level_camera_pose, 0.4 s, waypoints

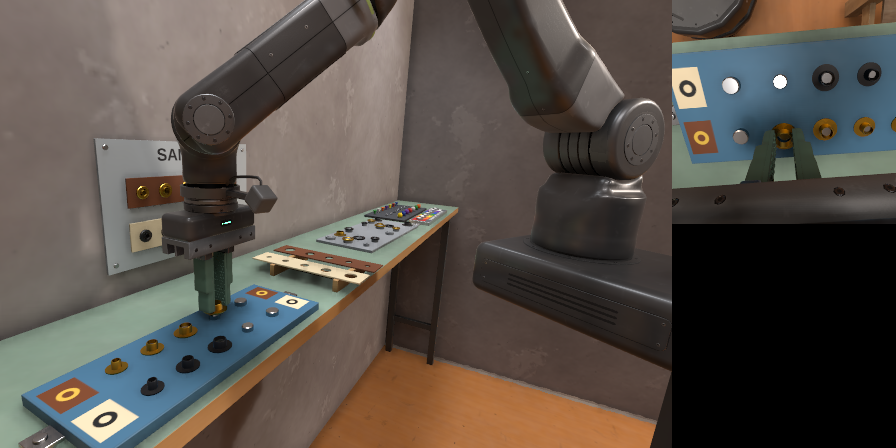R -151 204 431, 1 100 0, -46 0 -89, 17. Base. Camera 244, 1 22 98, 100 -5 0
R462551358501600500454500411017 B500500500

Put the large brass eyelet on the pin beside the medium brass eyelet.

R462554358500600500454500411000
